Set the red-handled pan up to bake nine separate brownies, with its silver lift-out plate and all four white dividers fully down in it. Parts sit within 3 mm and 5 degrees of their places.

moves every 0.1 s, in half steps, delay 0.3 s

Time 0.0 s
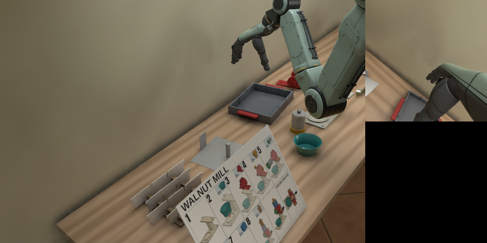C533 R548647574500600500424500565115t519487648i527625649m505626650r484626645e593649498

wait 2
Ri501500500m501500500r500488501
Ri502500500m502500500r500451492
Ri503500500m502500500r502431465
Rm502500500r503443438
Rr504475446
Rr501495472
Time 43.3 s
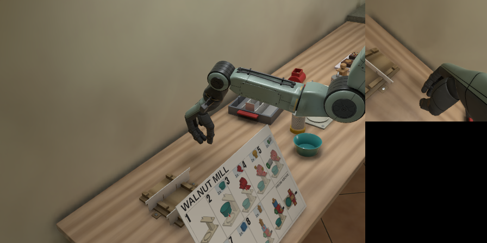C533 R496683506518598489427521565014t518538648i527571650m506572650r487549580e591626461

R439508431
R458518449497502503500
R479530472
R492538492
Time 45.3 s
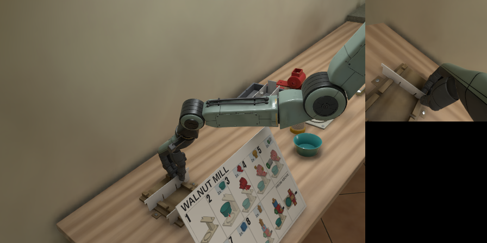C533 R475697481515598485429521568000t518545649i527563648m505563647r487549580e574619455

Rt503522492m500491495
Rt503523491
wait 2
R498488500
R498474500
R500460502
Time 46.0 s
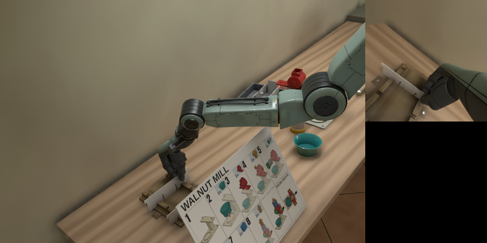C533 R475697481515598485429521567000t519547649i527562647m506562646r487549580e574619455

R505452503
R517456516500506500500
R534466535500514500500
R555474554500522500500
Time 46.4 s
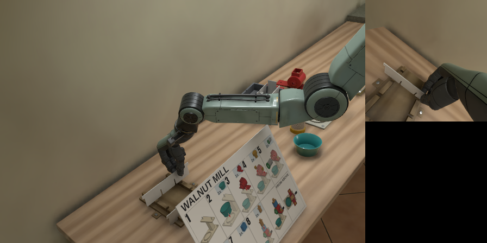C533 R475691481515598486429521568000t519547649i527563648m506562646r487549580e575619454

R570478571500528502500
R581482583500532502500
R587484589502536500500
R589486591502536500500
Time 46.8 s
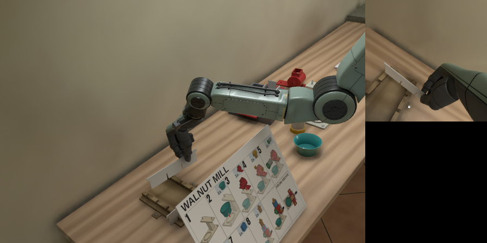C533 R484683490512598484438520576000t519547649i527563648m506562646r487549580e581622456

R589488591502536500500
R589488591504536499500
R589488591504536499500
R589488591502536500500
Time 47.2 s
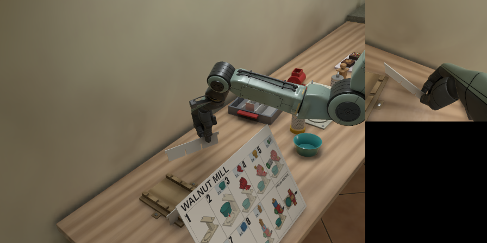C533 R502679510506598483460518590000t519547649i527563648m506562646r487549580e592627458

R589486591502536500500
R592486592504538499500
R591488590504538499500
R589488591504536499500
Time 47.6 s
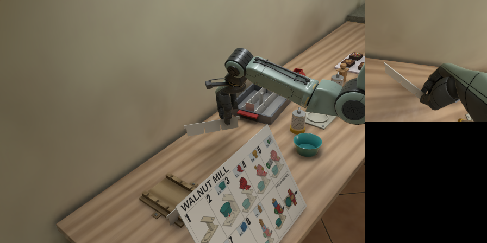C533 R522677530500599483486517598000t519547649i527563648m506562646r487549580e600629461

R590490593504536499500
R588496593504536499500
R586500594503536497500
R581506591503536497500
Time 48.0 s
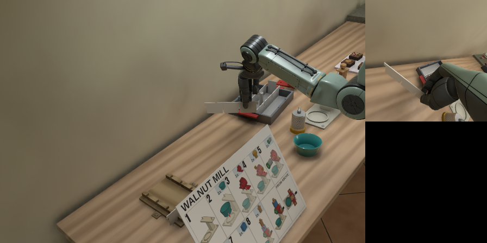C533 R542674550496599486514515598000t519547649i527563648m506562646r487549580e603629466

R574510588503534497500
R562516573503528497500
R547520556503522497500
R527522532501512498500
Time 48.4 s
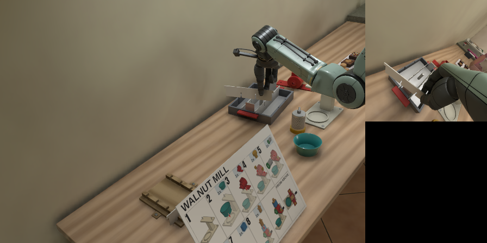C533 R560674570493599489540513591000t519547649i527563648m506562646r487549580e604626475

R510522514501504498500
R503514503
hold
hold
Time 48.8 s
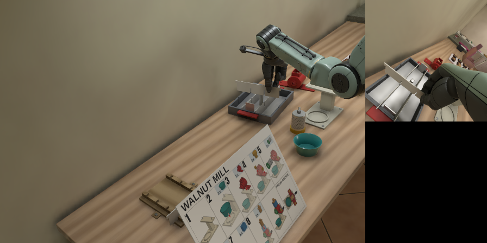C533 R569679581493599490552512584000t519547649i527563648m506562646r487549580e604623483

hold
hold
R500506502501502498500
R500512502
R500520500501502498500
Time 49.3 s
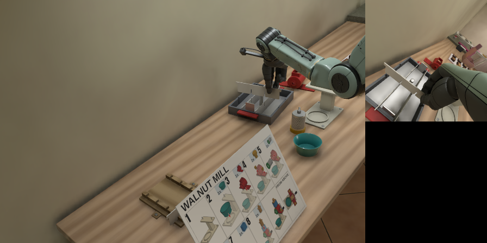C533 R569680581493599491552511584000t519547649i527563648m506562646r487549580e604623483

R500522500
R500524500
R500522500
R500520500
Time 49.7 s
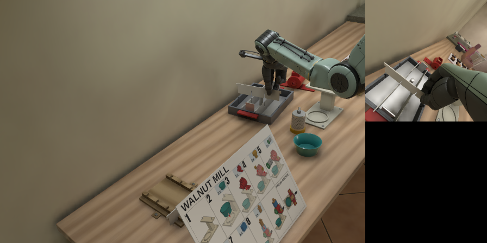C533 R569683581495600492554510584000t519547649i527563648m506562646r487549580e603623484

R500516500
R498510500
R497504503502502501500
R499506502503502503500
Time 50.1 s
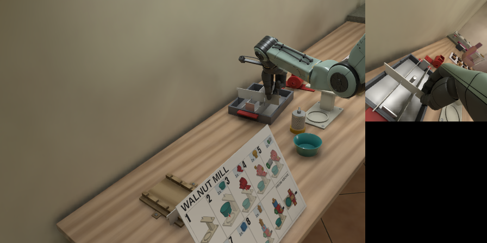C533 R569688581495600492554510584000t519547649i527563648m506562646r487549580e603623484

R501510498503500505500
R503510497503500505500
R503506497503500503500
R502504500
